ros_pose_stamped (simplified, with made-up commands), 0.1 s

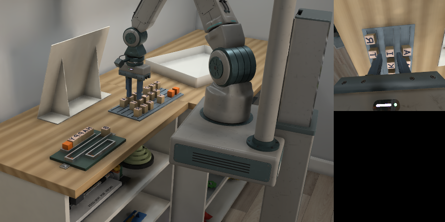R 444 -170 867, -1 1 -100, 98 -19 -1, 34. Base. Camera -176 1294 1505, 29 -87 -40, -94 -34 5
pose: {position: {x: 0.4441, y: -0.1702, z: 0.8671}, orientation: {x: -0.772, y: -0.636, z: 0.002, w: 0.005}}
gripper: {position: 0.0339}
base: {forward: 0.0000, left: 0.0000, turn_left: 0.000}

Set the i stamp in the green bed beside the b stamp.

pose: {position: {x: 0.4452, y: -0.1703, z: 0.8655}, orientation: {x: -0.772, y: -0.636, z: 0.002, w: 0.002}}
